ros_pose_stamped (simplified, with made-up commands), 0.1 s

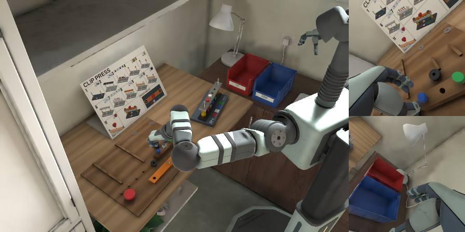R 428 -348 318, 0 0 -100, 100 0 0, 81, tips 13 -10 103, 18 89 104, 3 90 105, -11 90 102. L 413 463 82, 1 0 -100, -75 -67 -1, 27, tips 13 -19 104, 20 -59 105, 5 -59 106, -8 -34 56. Base. Camera -394 822 1091, 64 -35 -69, -48 -88 0
right_pose: {position: {x: 0.4276, y: -0.3484, z: 0.3177}, orientation: {x: -0.707, y: -0.707, z: 0.001, w: 0.000}}
right_gripper: {position: 0.0806}
right_thumb: {thumb_x: 0.0126, thumb_y: -0.0104, thumb_z: 0.1033}
right_index: {index_x: 0.0177, index_y: 0.0890, index_z: 0.1043}
right_middle: {middle_x: 0.0033, middle_y: 0.0896, middle_z: 0.1053}
right_ring: {ring_x: -0.0105, ring_y: 0.0899, ring_z: 0.1022}
left_pose: {position: {x: 0.4132, y: 0.4628, z: 0.0821}, orientation: {x: -0.913, y: 0.408, z: -0.002, w: 0.002}}
left_gripper: {position: 0.0272}
left_thumb: {thumb_x: 0.0127, thumb_y: -0.0192, thumb_z: 0.1044}
left_index: {index_x: 0.0199, index_y: -0.0589, index_z: 0.1050}
left_middle: {middle_x: 0.0048, middle_y: -0.0590, middle_z: 0.1057}
left_ring: {ring_x: -0.0084, ring_y: -0.0336, ring_z: 0.0556}
base: {forward: 0.0000, left: 0.0000, turn_left: 0.000}

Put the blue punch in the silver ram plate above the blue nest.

right_pose: {position: {x: 0.4274, y: -0.3485, z: 0.3178}, orientation: {x: -0.707, y: -0.707, z: 0.001, w: 0.001}}
left_pose: {position: {x: 0.4132, y: 0.4622, z: 0.0759}, orientation: {x: -0.913, y: 0.408, z: -0.002, w: 0.002}}
left_gripper: {position: 0.0273}
left_thumb: {thumb_x: 0.0128, thumb_y: -0.0190, thumb_z: 0.1042}
left_index: {index_x: 0.0198, index_y: -0.0590, index_z: 0.1050}
left_middle: {middle_x: 0.0048, middle_y: -0.0581, middle_z: 0.1050}
left_ring: {ring_x: -0.0084, ring_y: -0.0335, ring_z: 0.0549}
base: {forward: 0.0001, left: -0.0001, turn_left: 0.000}
